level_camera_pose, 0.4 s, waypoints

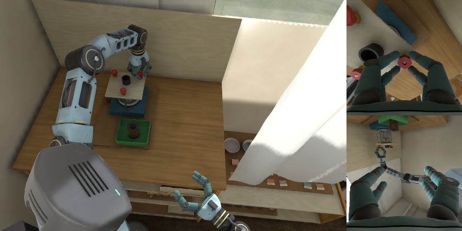R 93 832 274, -71 0 70, -70 0 -71, 80, tips 19 -48 131, 19 48 131, -19 48 131, -19 -48 131. L -114 848 820, 0 100 0, 80 0 61, 17, tips 19 16 131, 19 -17 131, -19 -16 131, -19 16 131. Base. Camera 1052, 4 82 57, 100 -5 0
R523708319429500570430500429080t500500500i500500500m500500500r500500500 L472712455500600500580500561017t500500500i500500500m500500500r500500500 B500500500

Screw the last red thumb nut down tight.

Rr500499500 L471712455500600499586500550007t500494500i500504500m500506500r500495500
